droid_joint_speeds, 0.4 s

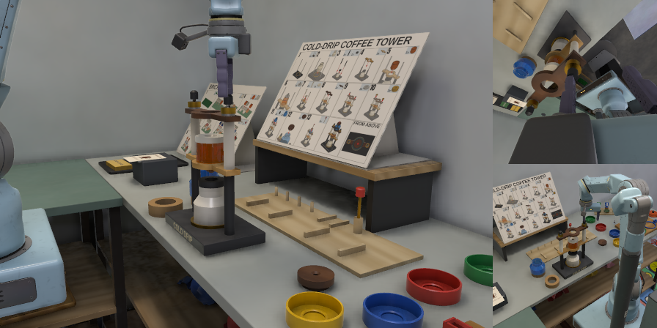R joints 45 16 38 101 -32 78 8, 486 -109 1111, 2 1 -100, -56 -83 -1, 64. Torso joints 501. Camera 115 -840 1146, 48 85 -21, 87 -49 0

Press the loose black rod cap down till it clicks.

[-0.07, -0.03, 0.00, -0.23, -0.07, 0.31, -0.10, 0.11, 0.002]
